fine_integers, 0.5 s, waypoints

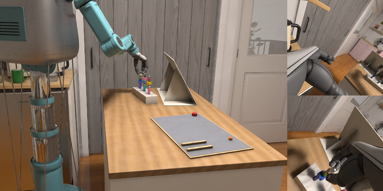R 445 -405 155, -1 -1 -100, 81 -58 0, 19, tips 15 30 125, 24 64 125, 6 64 125. L 325 252 299, -8 -93 -37, -99 4 12, 96, tips 15 12 123, 21 -106 124, 4 -106 125. Base. Camera -1132 -957 463, 91 31 -27, 32 -95 2
44459,-40504,15532,27915,14336,-169,1877,1462,3006,12463,2386,6360,12544,615,6408,12482,32544,25220,29882,14837,-14257,8716,9600,1516,1198,12310,2120,-10565,12424,410,-10618,12530,0,0,0

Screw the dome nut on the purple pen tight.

44382,-40739,15520,18325,25554,-122,1909,1470,2981,12467,2368,6330,12545,613,6326,12478,32566,25226,29869,14847,-14261,8706,9600,1513,1192,12311,2122,-10561,12426,410,-10614,12531,-24,-28,-4
